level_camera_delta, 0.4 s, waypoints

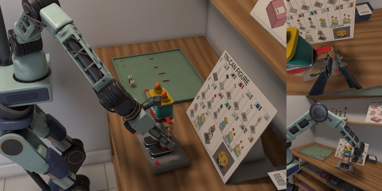R 44 891 1105, 56 80 20, 35 -1 -94, 18. Base. Camera 1012, -2 54 84, 100 4 0

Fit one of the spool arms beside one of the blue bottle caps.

R501505499498499500483 B500500500
